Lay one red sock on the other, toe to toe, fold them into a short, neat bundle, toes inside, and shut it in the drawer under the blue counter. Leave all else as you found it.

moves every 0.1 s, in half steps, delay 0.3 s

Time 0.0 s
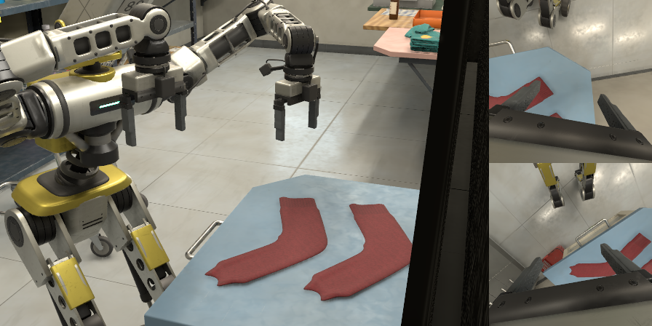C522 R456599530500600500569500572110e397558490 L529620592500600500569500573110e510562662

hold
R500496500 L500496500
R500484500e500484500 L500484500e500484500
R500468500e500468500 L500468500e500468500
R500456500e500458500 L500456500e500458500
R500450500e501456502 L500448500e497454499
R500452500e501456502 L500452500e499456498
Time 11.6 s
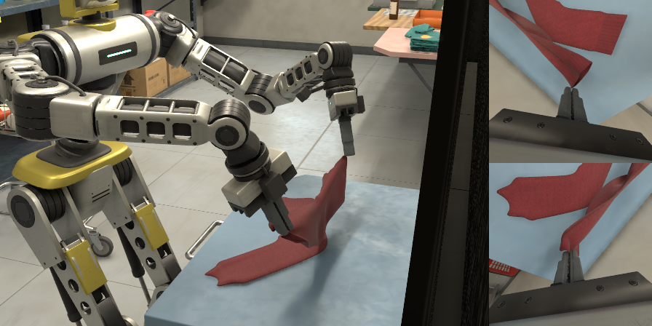C522 R515622476541590516570458557002e421570477 L555621559513590458502542591002e510608632

R451536523508500502500 L456530520497500506500
R446536526509500499500 L453528522497500506500
R446536526511500498500 L457528518498502508500
R449538524511500498500 L464526514499502510500
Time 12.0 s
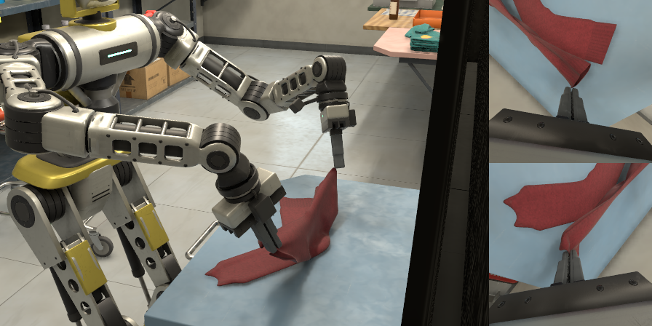C522 R508633480540590520571456555002e414575474 L548630563509590458500543591002e505615639

R457536522511498498500 L473524509498500508500
R463532519509498499500 L481526506497500506500
R471526514506500499500 L489530504498500504500
R478522510 L499532505497500502500
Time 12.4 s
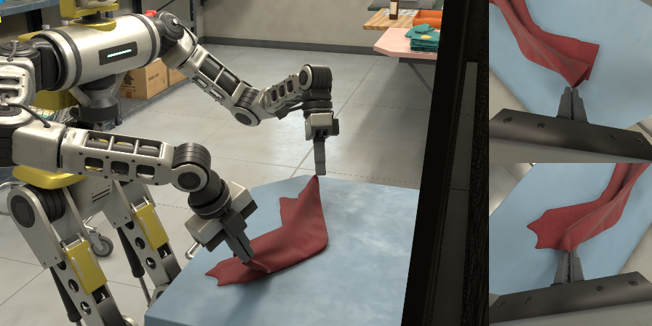C522 R498640485540588526571452552002e405578471 L540636566504590456498544590002e501619643

R485516506 L505532504
R492512502 L505530504
R497508502 L505524501
R498506501500500500514 L505518501499500498514
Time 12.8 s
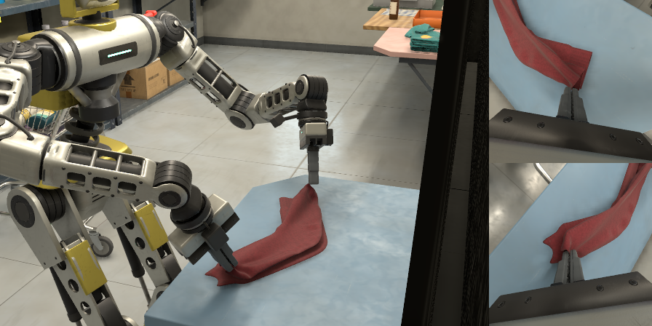C522 R491646488541586530570449550002e399581471 L537642567501589454497546589002e498622646

R499502498499500503500 L505510504
R495500496498500504519 L502502508497500499522
R491494492498500504500e496486498 L501494513
R484490488498500504508 L500490521503500501509
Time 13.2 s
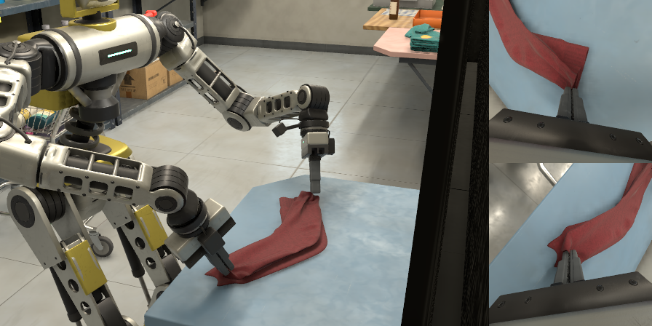C522 R490648489541586530570449550016e398581471 L538648568502588453497547588015e496624647

R488484491493500508500 L497486518512500500500
R493480495487500517506 L493480511522500501505
R499480498483500523500 L492480507529500502500
R500482500481500527504 L492482502533500502500
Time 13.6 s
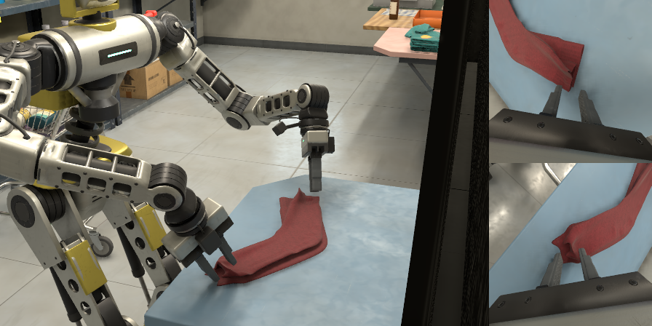C522 R487647487538588528572453551032e398578470 L539646571501589454497546589033e497623649

R504490502479500528500 L482490492533500502500e534468462
R509500508482500524500 L469500478531500501500e531466466
R514506513486500520500 L462506471523500500500e524470465
R514508513490500515500 L460506467516500500503e516478468
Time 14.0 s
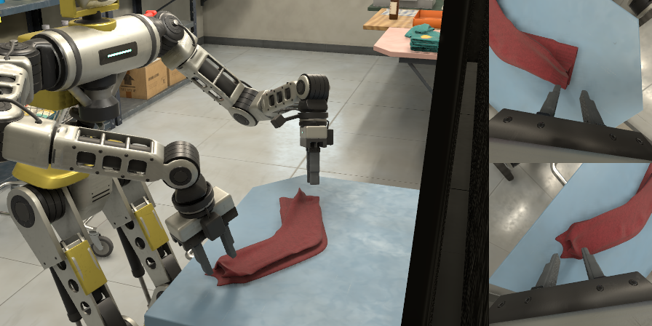C522 R487643486524595518577470556042e404574471 L537643572501596471497529596038e501619644

R510506510493500508500 L474504478510500501500e509486476
R505502504498500504503 L491502492
L499502498500500500500
hold
